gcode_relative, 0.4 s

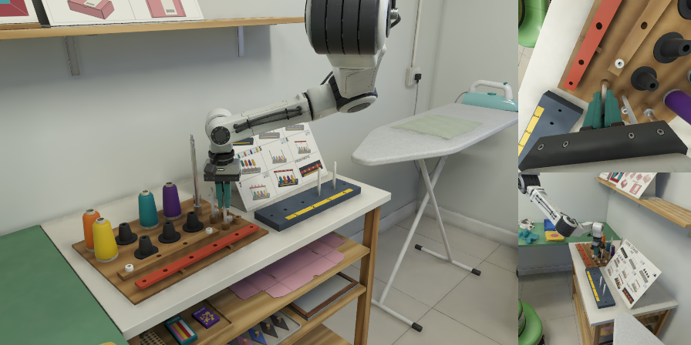R 708 -243 892, 0 0 -100, 93 37 0, 9. Base. Camera 176 641 1396, 40 -84 -38, -91 -42 -2

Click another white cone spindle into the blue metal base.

G91 G1 X-6.8 Y-12.2 Z38.3 A0.0 B0.0 C0.0 S0.0
